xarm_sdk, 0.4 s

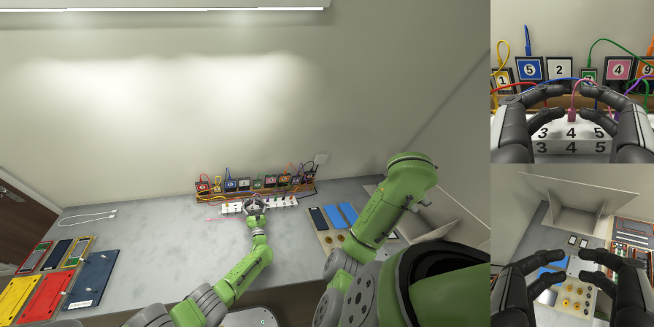R 357 -594 330, 16 -62 -77, -97 -26 1, 17, tips 18 -17 131, 18 16 131, -18 17 131, -18 -17 130. L 579 -124 84, 100 -3 7, -3 -100 -2, 19, tips 18 17 131, 18 -18 131, -18 -18 131, -18 18 130. Base. Camera 115 -16 805, 71 -11 -70, -15 -99 0
right.set_servo_cartesian([356.9, -593.9, 330.2, 179.6, -40.0, -74.7])
right.set_gripper_position(114)
right.move_thumb(18.0, -16.8, 130.9)
right.move_index(18.4, 16.1, 130.7)
right.move_middle(-18.4, 16.7, 130.6)
right.move_ring(-18.4, -16.6, 130.5)
left.set_servo_cartesian([578.9, -124.0, 83.6, -18.1, -85.6, -163.6])
left.set_gripper_position(131)
left.move_thumb(18.4, 17.5, 131.0)
left.move_index(18.4, -17.9, 131.0)
left.move_middle(-18.4, -17.7, 130.8)
left.move_ring(-18.4, 18.3, 130.1)
base.move(0.0, 0.0, 0.0)

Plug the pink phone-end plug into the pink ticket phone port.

right.set_servo_cartesian([362.3, -581.3, 348.6, 182.1, -41.9, -76.4])
right.move_thumb(18.0, -16.9, 131.0)
right.move_index(18.4, 16.3, 130.9)
right.move_middle(-18.4, 16.1, 130.7)
right.move_ring(-18.4, -16.2, 130.9)
left.set_servo_cartesian([513.4, -73.1, 130.2, 34.8, -85.4, -206.0])
left.set_gripper_position(139)
left.move_thumb(18.4, 18.5, 131.0)
left.move_index(18.4, -18.0, 131.2)
left.move_middle(-18.4, -17.6, 130.9)
left.move_ring(-18.4, 18.5, 130.0)
base.move(0.1, 0.1, 0.0)
